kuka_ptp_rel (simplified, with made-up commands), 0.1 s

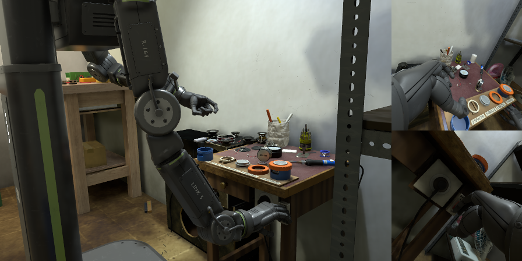R joints -3 5 24 29 -21 56 16, 370 -334 451, 70 -9 -71, 70 -10 71, 34, tips 13 15 104, 18 59 105, 3 63 105, -10 64 102, -23 65 92. L joints 35 43 -81 114 -3 -29 118, 411 -15 711, -4 -79 -62, -100 4 0, 33, tips 13 -8 92, 12 -70 93, 6 -37 62, -9 -34 55, -18 -33 50. Torso joints 621. Base. Camera -233 -819 858, 58 79 -19, 80 -59 -4

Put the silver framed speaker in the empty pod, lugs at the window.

R: PTP_REL {A1 -3.54, A2 -0.99, A3 -0.24, A4 6.12, A5 -0.08, A6 -2.26, A7 1.26}
R: GRIP(42.0)
R: SET_index({index_x -0.3, index_y 1.3, index_z -0.1})
L: PTP_REL {A1 -0.04, A2 0.03, A3 0.02, A4 0.06, A5 -0.06, A6 -0.02, A7 0.01}
L: GRIP(32.8)
